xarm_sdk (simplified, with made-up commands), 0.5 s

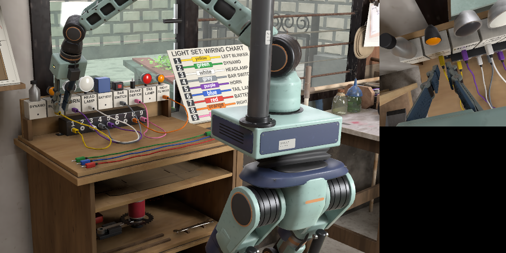R 575 452 132, 42 9 -90, 19 -98 -1, 19. Camera -1146 883 530, 85 -45 -26, -46 -89 1
arm.set_servo_cartesian([575.4, 452.1, 131.5, -179.3, -25.4, 10.5])
arm.set_gripper_position(116)

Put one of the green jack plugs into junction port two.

arm.set_servo_cartesian([495.5, 441.1, 141.9, -179.8, -25.7, 35.3])
